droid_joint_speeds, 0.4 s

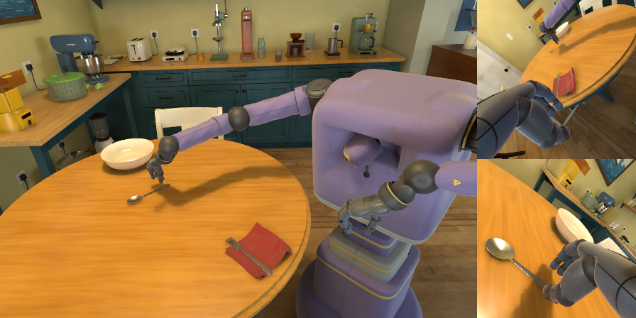R joints 73 50 -61 47 32 -83 89, 582 -647 62, -1 -5 -100, -3 -100 5, 28, tips 17 19 106, 26 62 107, 7 62 107. L joints 120 45 -113 125 83 -40 22, 440 99 175, 0 1 -100, -48 88 1, 28, tips 17 -18 105, 26 -62 106, 7 -62 106. Torso joints 270. Camera 1027 314 699, -59 -64 -49, -72 69 -4

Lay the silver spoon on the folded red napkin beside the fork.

[-0.05, -0.08, 0.01, -0.21, -0.02, 0.15, 0.00, 0.66, 0.000, 0.000, 0.000, 0.000, 0.000, 0.000, 0.000, 0.000, 0.000, 0.00, 0.00, 0.00, 0.00, 0.00, 0.00, 0.00, 0.66, 0.000, 0.000, 0.000, 0.000, 0.000, 0.000, 0.000, 0.000, 0.000, 0.000]
